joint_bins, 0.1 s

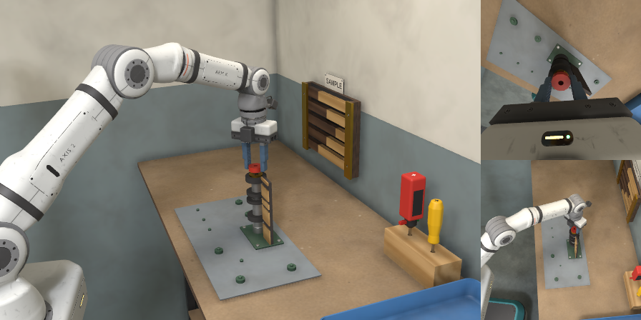R joints -39 47 63 0 71 166, 588 427 1025, 0 0 -100, 79 -61 0, 37. Torso joints 519. Base. Camera 424 -828 1520, 9 93 -35, 99 -12 -5

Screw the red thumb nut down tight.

128 128 128 128 128 128 108 128 128 128 128
